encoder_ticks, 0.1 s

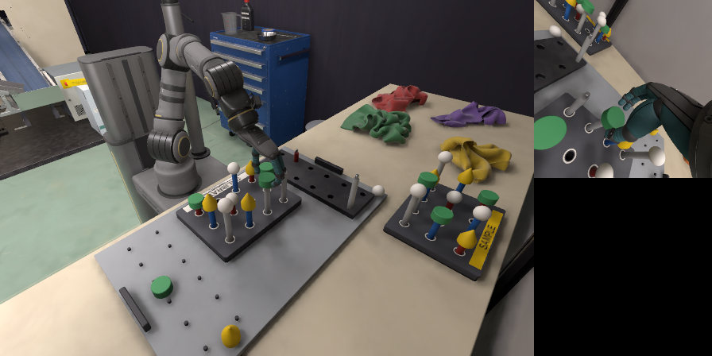R joints -119 25 -129 111 30 50 -18, 450 42 145, 0 0 -100, 100 0 0, 47, tips 13 9 105, 20 69 105, 5 69 105. Torso joints 438. Base. Camera 799 -297 514, -57 55 -61, 70 71 -1
696,2334,585,3310,2394,2619,1838,47,13,9,105,20,69,105,5,69,105,438,0,0,2048

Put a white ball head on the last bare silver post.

694,2334,580,3295,2388,2635,1844,47,13,10,105,20,69,105,5,69,105,463,0,0,2048
